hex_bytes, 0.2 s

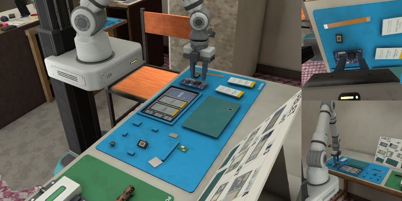R 157 527 1010, 0 100 0, 82 0 -57, 37. Base. Camera 568, -3 53 85, 100 6 0

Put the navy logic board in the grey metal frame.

7DF7FB870800800800A92800800800
